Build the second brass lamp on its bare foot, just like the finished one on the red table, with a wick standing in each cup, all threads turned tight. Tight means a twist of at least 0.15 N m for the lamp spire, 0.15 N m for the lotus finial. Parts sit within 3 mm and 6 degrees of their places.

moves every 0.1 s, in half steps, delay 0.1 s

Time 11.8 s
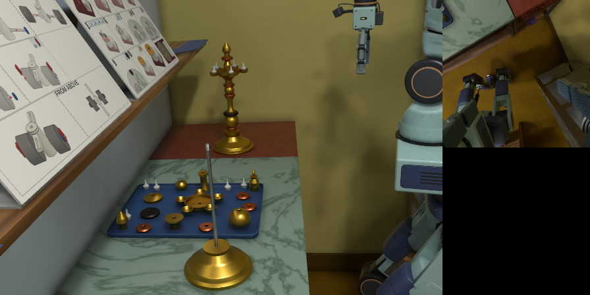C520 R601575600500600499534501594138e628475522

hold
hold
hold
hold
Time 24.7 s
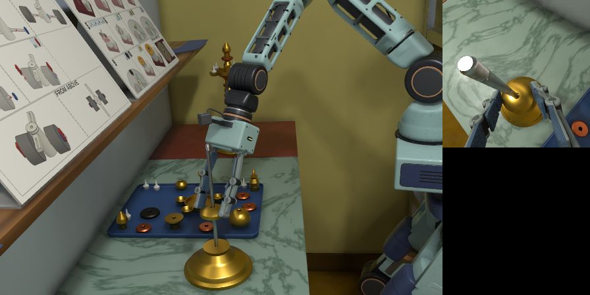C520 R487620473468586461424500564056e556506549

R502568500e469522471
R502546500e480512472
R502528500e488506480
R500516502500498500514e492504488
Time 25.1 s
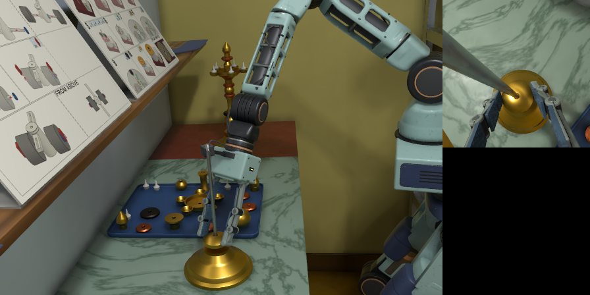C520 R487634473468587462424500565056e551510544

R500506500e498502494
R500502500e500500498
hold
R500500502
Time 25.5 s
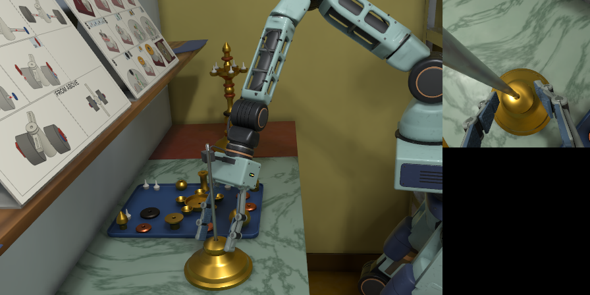C520 R487635473468586461423500564070e551510543

hold
hold
hold
R512484516
R525468532e533476535
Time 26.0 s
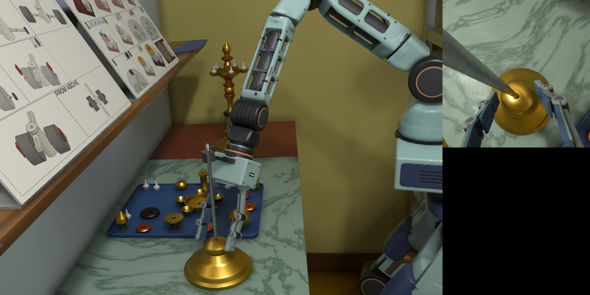C520 R488634474468587461423500564070e552509545

R539450551500502500500e553466557
R543446563500502500497e565468573
R535454583500506500497e569478581
R522468598500510500496
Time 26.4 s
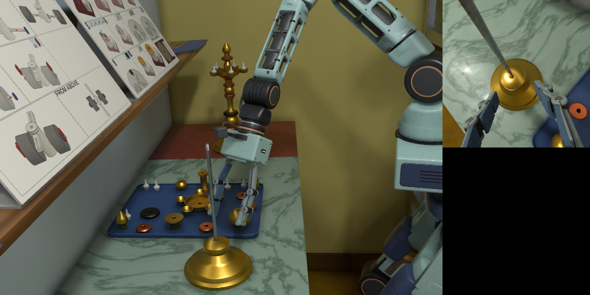C520 R497624488467586463425500566067e566502558

R508486604500514500500
R498498608500516498497
R498504608500516498500
R502504610500518500500
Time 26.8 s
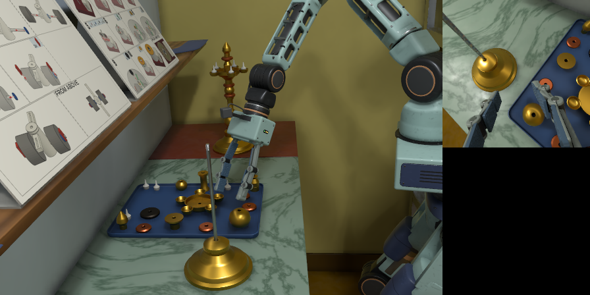C520 R497622511463587466433500574062e577503572

R510504612500518500497
R516504610500518500495
R520506610500518500500e559510543
R524510606502518500500e559510539
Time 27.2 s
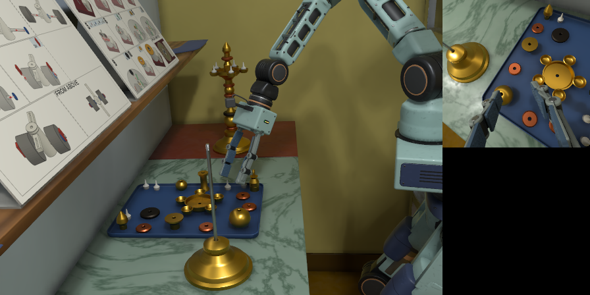C520 R501623534459586471443500582057e590505583

R524518600502518500500
R522528592500516500497
R515528568500510500500
R511524546502506498500
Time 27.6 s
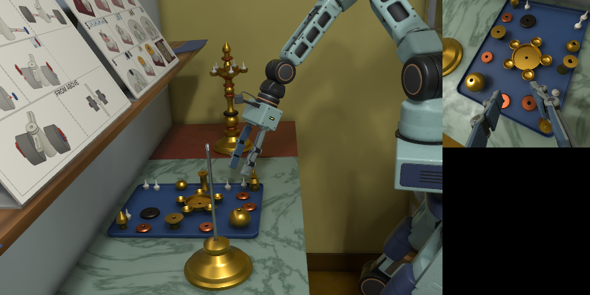C520 R505628553456586476452500588054e599509590

R504514522
hold
hold
hold
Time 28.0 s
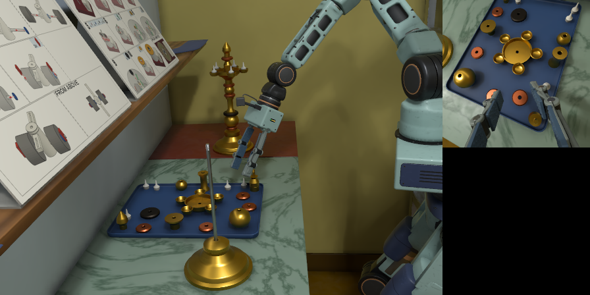C520 R506630556456587477453500588054e599509590

hold
R500520498
R500544498
R498566498
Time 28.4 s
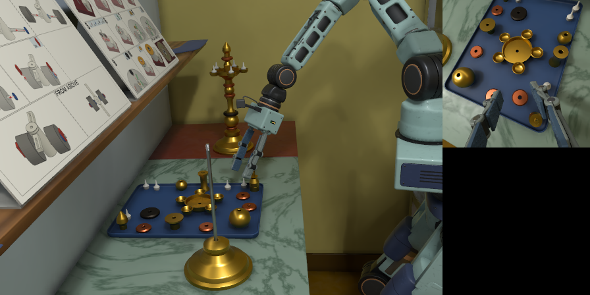C520 R506634556456587477453500588054e595510590

R500572498
R500564498
R500544500
R500526502
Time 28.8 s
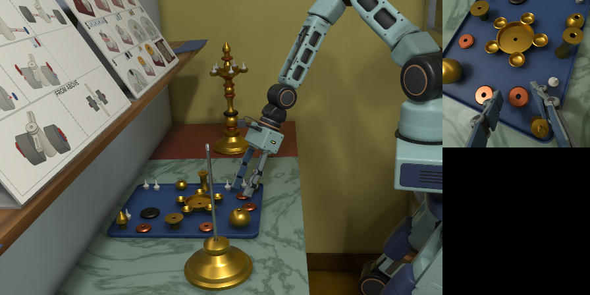C520 R506647556456587477453500588054e583513587

R500516500500500500500
hold
R500504500500500500460
R500504500500500500460
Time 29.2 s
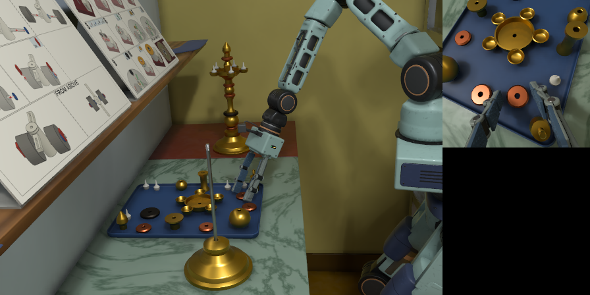C520 R506649555456586476453500588052e582514587

R500504502500500500460
R498504506502502500460
R500504502502502500490
R500504502502500500490
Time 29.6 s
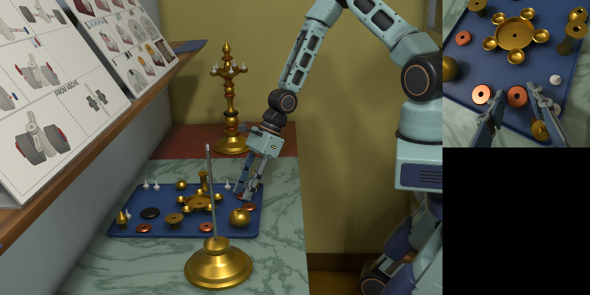C520 R506649555455586477454500589041e582514587

R500504502500500500490
hold
hold
hold
hold
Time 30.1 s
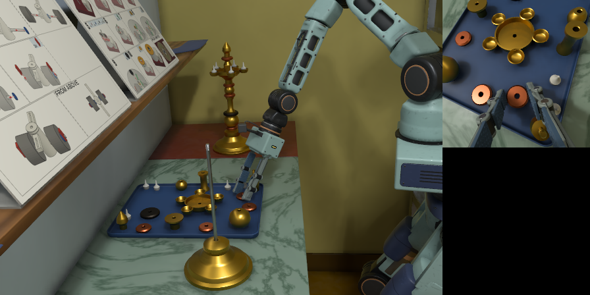C520 R506649555455586476454501589040e582514587

R500478502
R500448500
R498416494502498500500
R498396488
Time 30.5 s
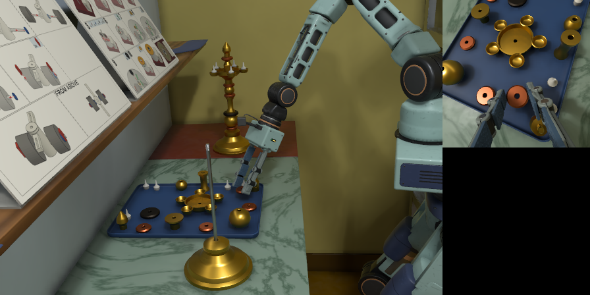C520 R505639555456587477454500589040e590510588

R496392478500496500500
R493394468498496500500
R491396456498494500500e546482495
R489398448498492502500
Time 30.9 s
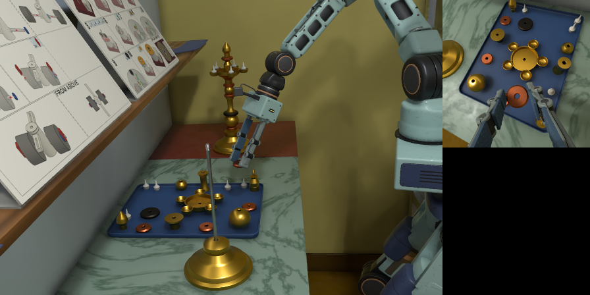C520 R504616548457587476451500587040e603504587

R485402442498492502500
R485406436498490500500
R485406432498490500500
R485410432498490500500
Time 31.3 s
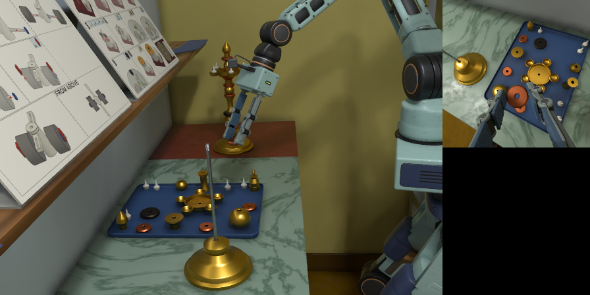C520 R501595535458587473445500584040e606499582

R485414430498490500500
R483418422500490502500e482486478
R480426414500488502500e472486477
R478434408498488500500e461486471
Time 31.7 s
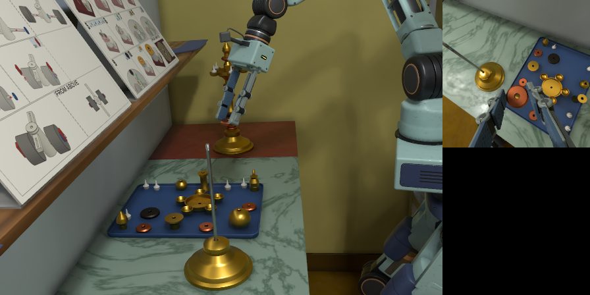C520 R498577519460587470439499579040e602495577

R478446402498486500500e453488467
R478456398500486500500e447492463
R478468394500486502500
R476478390498486502500
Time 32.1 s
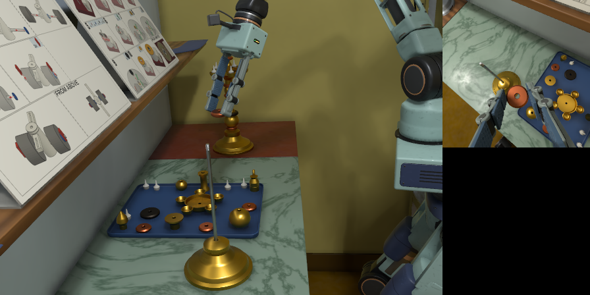C520 R493567497464587466431500572040e591493568

R476490394498486500500
R476496400498486500500
R483502424500490502500
R489504450500494502500
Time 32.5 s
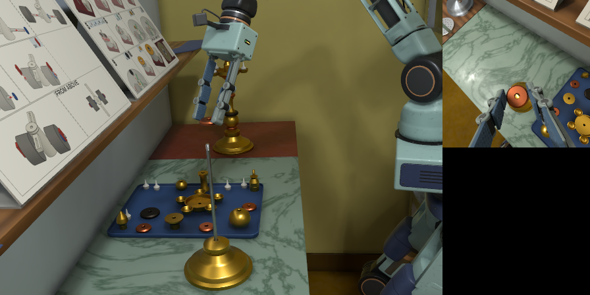C520 R488566476468587463424500565040e578493558

R496502476498496502500
hold
hold
hold
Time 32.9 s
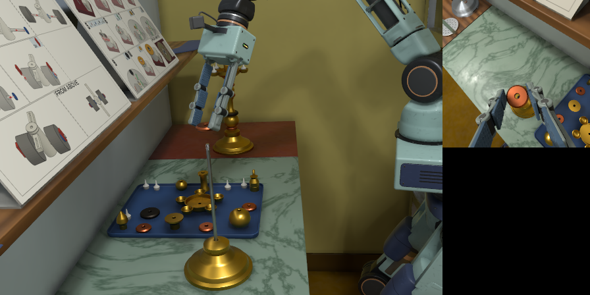C520 R487567473468586462423500564040e576494557

R500520500e492508504
R500540500e488510506
R500542500
R502532500
